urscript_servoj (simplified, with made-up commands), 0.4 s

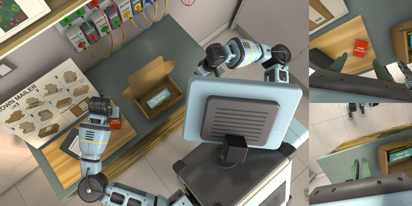R joints 116 53 -66 117 100 -99 68, 454 -214 116, 0 18 -98, 4 98 18, 10. L joints 126 41 -81 88 -88 101 10, 574 249 108, 0 0 -100, -61 -79 0, 76. Torso joints 322. Base. Camera 219 204 1165, 26 -15 -95, -61 -79 -4
right: servoj([2.0206, 0.9212, -1.1470, 2.0429, 1.7370, -1.7303, 1.1786])
right: rq_move(232)
left: servoj([2.2025, 0.7199, -1.4190, 1.5347, -1.5299, 1.7643, 0.1681])
left: rq_move(79)
set_torso([0.322])
set_base([0.000, 0.000, 0.0000])

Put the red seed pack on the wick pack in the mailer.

left: servoj([2.1916, 0.7269, -1.4209, 1.5317, -1.5369, 1.7530, 0.1734])
